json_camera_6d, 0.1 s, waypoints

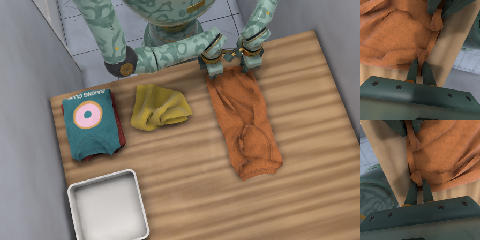R 114 -165 1370, 9 36 93, 26 89 -37, 14. L 228 -188 1374, -1 37 93, -26 -90 36, 15. Base. Camera 1302, -1 -25 -97
{"right": {"position": [0.114, -0.165, 1.370], "rotation": [0.962, -0.273, 0.010, 0.257, 0.894, -0.367], "gripper": 0.014}, "left": {"position": [0.228, -0.188, 1.374], "rotation": [-0.966, 0.234, -0.107, -0.257, -0.899, 0.355], "gripper": 0.015}, "base": [0.000, 0.000, 0.000]}

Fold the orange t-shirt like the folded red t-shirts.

{"right": {"position": [0.116, -0.156, 1.368], "rotation": [0.964, -0.265, 0.008, 0.250, 0.900, -0.358], "gripper": 0.006}, "left": {"position": [0.229, -0.180, 1.374], "rotation": [-0.964, 0.242, -0.109, -0.265, -0.896, 0.356], "gripper": 0.006}, "base": [0.000, 0.000, 0.000]}
